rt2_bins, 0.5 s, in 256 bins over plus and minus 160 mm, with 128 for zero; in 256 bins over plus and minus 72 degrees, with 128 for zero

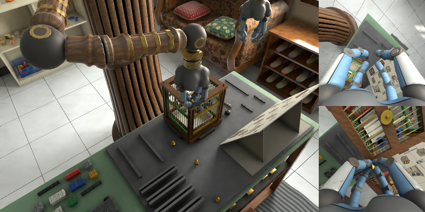R 570 -88 291, 0 1 -100, 97 26 1, 8, tips 0 -12 177, 14 0 177, 0 15 178, -13 -1 177. L 459 363 341, 0 0 -100, 9 100 0, 36, tips 0 28 179, 28 0 179, 0 -28 179, -28 1 178. Base. Camera 1054 -528 973, -58 35 -73, 58 81 -7

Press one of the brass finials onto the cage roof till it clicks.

0 128 128 126 128 128 128 255 128 101 149 164 128 163 128 166 163 91 128 163 128 128 128 128 128 128 208 128 128 128 128 128 128 128 128 128 128 128 128 128 128 128
